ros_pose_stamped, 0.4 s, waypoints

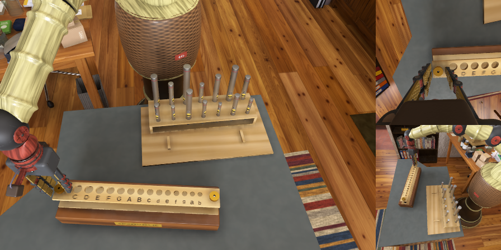R 579 -620 148, 1 0 -100, 56 83 1, 39. Camera 1012 -478 860, -49 32 -81, 52 85 2
pose: {position: {x: 0.5790, y: -0.6200, z: 0.1479}, orientation: {x: 0.290, y: 0.957, z: 0.002, w: 0.003}}
gripper: {position: 0.0389}

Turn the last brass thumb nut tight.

pose: {position: {x: 0.5793, y: -0.6196, z: 0.1462}, orientation: {x: -0.058, y: 0.998, z: 0.001, w: 0.002}}
